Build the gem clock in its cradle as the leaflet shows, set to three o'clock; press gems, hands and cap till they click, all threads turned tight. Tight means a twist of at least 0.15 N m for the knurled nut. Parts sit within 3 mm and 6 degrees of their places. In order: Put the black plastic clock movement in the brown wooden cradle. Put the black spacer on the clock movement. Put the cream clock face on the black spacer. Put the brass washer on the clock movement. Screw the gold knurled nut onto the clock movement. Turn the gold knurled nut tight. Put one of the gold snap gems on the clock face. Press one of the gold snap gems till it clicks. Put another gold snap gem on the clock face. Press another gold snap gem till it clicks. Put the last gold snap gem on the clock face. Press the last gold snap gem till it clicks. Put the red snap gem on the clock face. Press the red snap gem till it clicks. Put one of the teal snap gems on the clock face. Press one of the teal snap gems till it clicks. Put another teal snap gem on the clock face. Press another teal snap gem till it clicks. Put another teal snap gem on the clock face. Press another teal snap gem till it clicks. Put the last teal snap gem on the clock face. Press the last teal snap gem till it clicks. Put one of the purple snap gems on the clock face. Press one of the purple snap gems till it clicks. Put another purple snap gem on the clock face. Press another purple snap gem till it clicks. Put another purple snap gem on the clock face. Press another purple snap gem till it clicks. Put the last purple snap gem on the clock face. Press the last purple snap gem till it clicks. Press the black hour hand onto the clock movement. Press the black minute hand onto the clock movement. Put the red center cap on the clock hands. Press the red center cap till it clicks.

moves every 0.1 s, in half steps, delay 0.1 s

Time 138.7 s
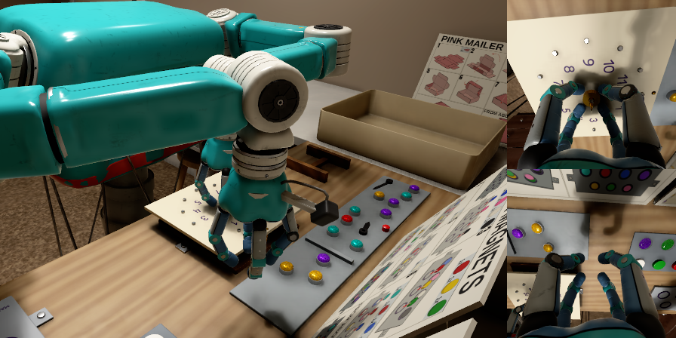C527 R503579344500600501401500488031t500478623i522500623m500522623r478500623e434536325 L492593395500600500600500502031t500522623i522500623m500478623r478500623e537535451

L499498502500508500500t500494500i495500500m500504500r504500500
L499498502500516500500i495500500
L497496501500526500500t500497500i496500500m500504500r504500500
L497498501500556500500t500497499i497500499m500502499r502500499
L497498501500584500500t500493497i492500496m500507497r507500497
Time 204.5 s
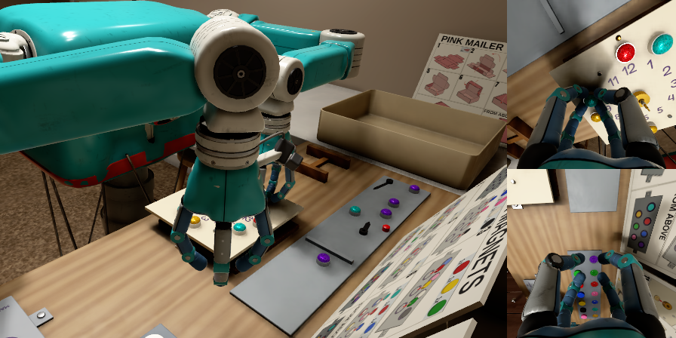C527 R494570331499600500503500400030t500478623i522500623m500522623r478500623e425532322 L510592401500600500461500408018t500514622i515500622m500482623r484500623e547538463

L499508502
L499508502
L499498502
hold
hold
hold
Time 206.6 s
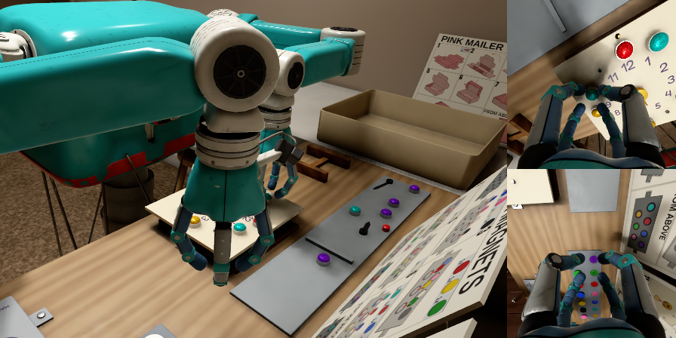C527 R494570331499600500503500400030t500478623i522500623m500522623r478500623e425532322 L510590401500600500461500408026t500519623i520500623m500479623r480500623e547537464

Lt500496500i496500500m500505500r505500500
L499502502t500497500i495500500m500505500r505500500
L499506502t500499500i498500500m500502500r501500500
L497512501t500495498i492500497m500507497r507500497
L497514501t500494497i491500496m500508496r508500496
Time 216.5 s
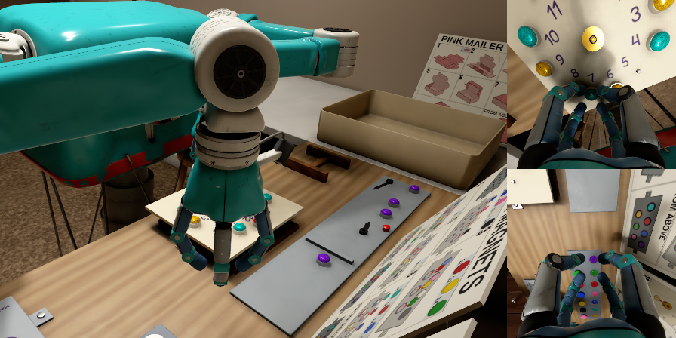C527 R494570331499600500503500400030t500478623i522500623m500522623r478500623e425532322 L485590413500600501461501408023t500518623i519500623m500482623r481500624e542536457

L497502501i496500500r503500500
L497508501t500494497i492500496m500508496r509500495
L499512502t500498500i497500500m500503500r503500500
L500512500t500498499i496500498m500503498r505500498
L500514500t500495498i492500497m500507497r508500497
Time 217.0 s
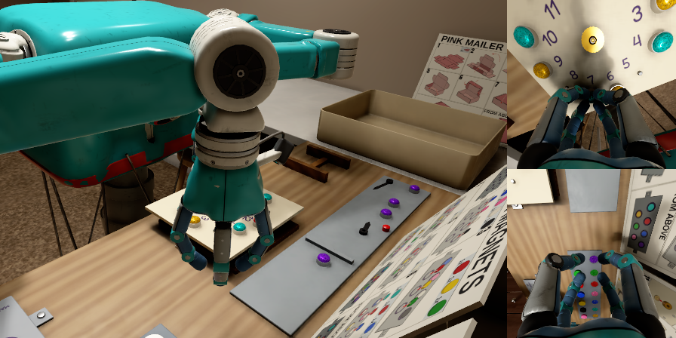C527 R494570331499600500503500400030t500478623i522500623m500522623r478500623e425532322 L485591413500600500461500408013t500513623i513500623m500487623r487500623e542537457

L499514502500500500500m500508496r509500495
hold
Lr509500496
hold
L502504501t500498499i495500498m500504498r505500498
L506488502t500499500i499500500m500501500r501500500
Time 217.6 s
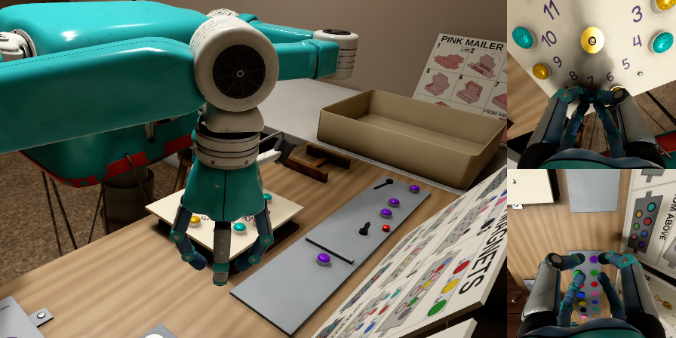C527 R494570331499600500503500400030t500478623i522500623m500522623r478500623e425532322 L485591413500600500461500408012t500512622i512500622m500487622r487500623e542537457

L522476500t500501500i502500500m500498500r499500500
L550470498t500503500i504500501m500496501r497500500
L576476496t500507501i507500501m500493501r495500500
L594488494t500509501i509500501m500493501r492500500
L607496494i507500500m500494500
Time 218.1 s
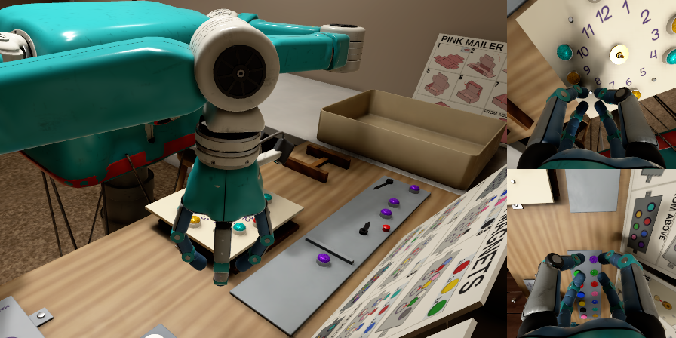C527 R494570331499600500503500400030t500478623i522500623m500522623r478500623e425532322 L498587412500600500461500408019t500516623i516500623m500483623r484500623e547535463

L609500493t500505500i505500500m500496500r495500500
L608504495
L608508495500500500500
L609512493
L608512492
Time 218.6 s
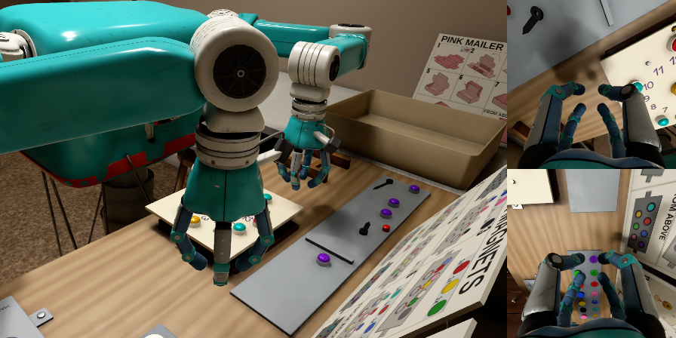C527 R494570331499600500503500400030t500478623i522500623m500522623r478500623e425532322 L529588410500600500461500408030t500522623i522500623m500479623r478500623e554536476

L607514494
L607514494
L604514494500500500500m500499500
L599514493
L581514495
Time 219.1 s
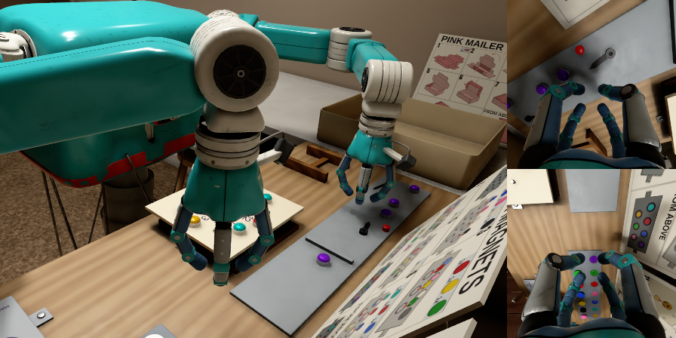C527 R494570331499600500503500400030t500478623i522500623m500522623r478500623e425532322 L558593408500600501461501408031t500522623i522500623m500478623r478500623e555538480

L553510498
L527506499
L510504500
hold
hold
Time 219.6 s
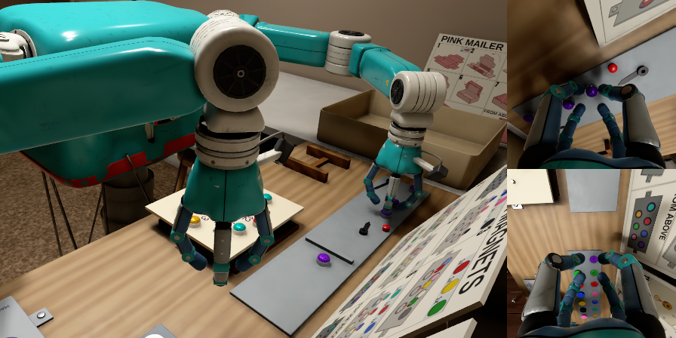C527 R494570331499600500503500400030t500478623i522500623m500522623r478500623e425532322 L569596407500600501461501408031t500522623i522500623m500478623r478500623e554540478

L497498501
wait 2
L498504499
L498510499499500502500
L500512500
L499512502
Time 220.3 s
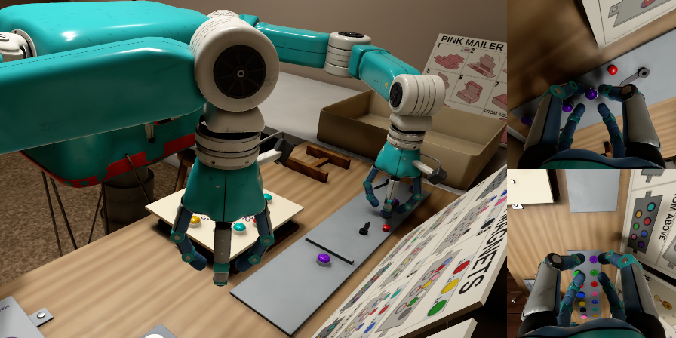C527 R494570331499600500503500400030t500478623i522500623m500522623r478500623e425532322 L569598407499600500461500408031t500522623i522500623m500478623r478500623e554542478

L499514502
L499514502
hold
L497500501
hold
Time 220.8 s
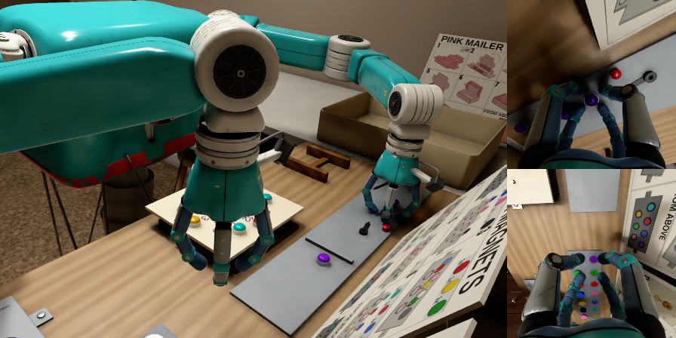C527 R494570331499600500503500400030t500478623i522500623m500522623r478500623e425532322 L569601407500600500461500408031t500522623i522500623m500478623r478500623e554543478

hold
Lt500496500i496500500m500504500r504500500
L499502502
Lt500496500
Lt500496500i495500500m500504500r505500500
Lt500496500i495500500m500504500r505500500
Li495500500
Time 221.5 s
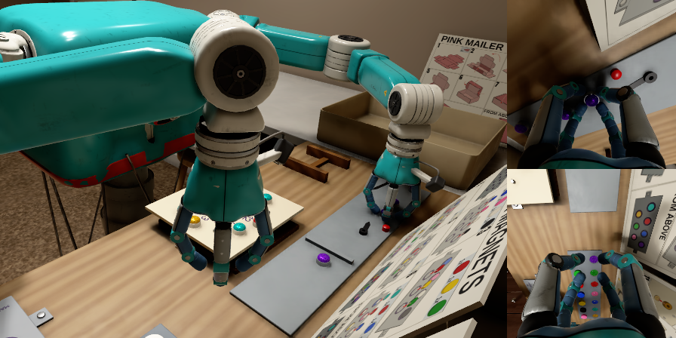C527 R494570331499600500503500400030t500478623i522500623m500522623r478500623e425532322 L569601407500600500461500408022t500517623i520500623m500482623r482500623e554543478

Lt500499500i497500499r502500499
L496504502t500496497i492500496m500507496r507500496
Li491500496
L496502502t500494498i491500497m500508497r507500497
L496492502t500495499i495500498m500507498r506500498
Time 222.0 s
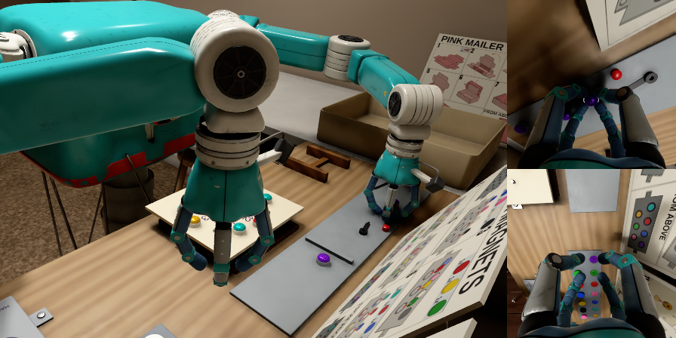C527 R494570331499600500503500400030t500478623i522500623m500522623r478500623e425532322 L569602407500600500461500408018t500515622i516500622m500484622r485500622e554543478

L494482501500502500500
L485468497500504500500t500495498i495500498m500507497
L469458493500508500500
L441462486500514500500
L417470479500520500500
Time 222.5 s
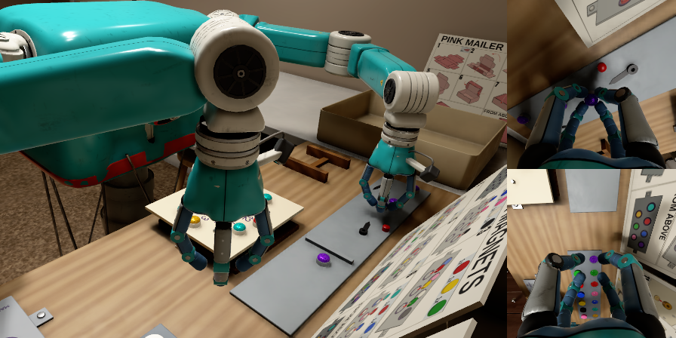C527 R494570331499600500503500400030t500478623i522500623m500522623r478500623e425532322 L562594405500600500455500411018t500515623i516500622m500484623r484500623e554539477

L402476476500522500500
L396480474500524500500
L393482475500526500500
L393482475500526500500
L395482473500526500500
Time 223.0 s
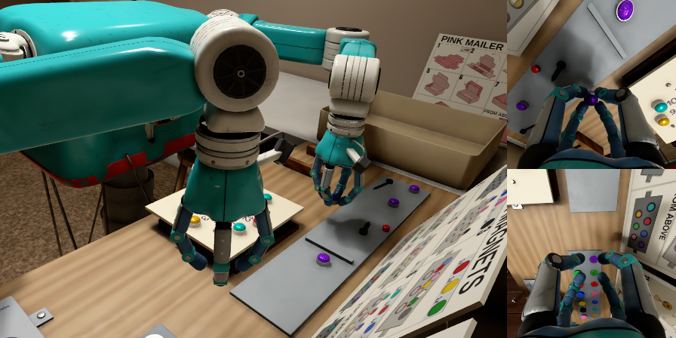C527 R494570331499600500503500400030t500478623i522500623m500522623r478500623e425532322 L537590399500600500437500422018t500515623i516500622m500484623r484500623e551537471

L398484475500524500500
L406492478500524500500
L420500481500522500500
L448508488500516500500
L473510493500510500500
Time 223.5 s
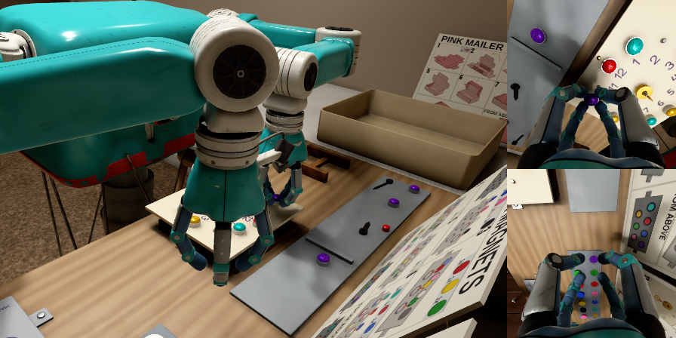C527 R494570331499600500503500400030t500478623i522500623m500522623r478500623e425532322 L513588392500600500422500437018t500515623i516500622m500484623r484500623e544536459

L490506498500506500500
L496504499
hold
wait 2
L500498500
L502502501
